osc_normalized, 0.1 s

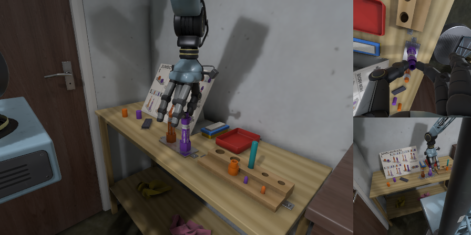R 586 -14 959, -1 0 -100, -99 -14 1, 14, tips 0 -20 175, 30 99 175, 0 18 177, -30 98 175. Camera 134 -455 1179, 63 69 -36, 74 -67 1

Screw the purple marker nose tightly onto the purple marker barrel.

[0.000, 0.002, -0.009, 0.000, 0.000, 0.000, 1.00, 0.000, 0.000, 0.000, 0.000, 0.000, 0.000, 0.000, 0.000, 0.000, 0.000, 0.000, 0.000]
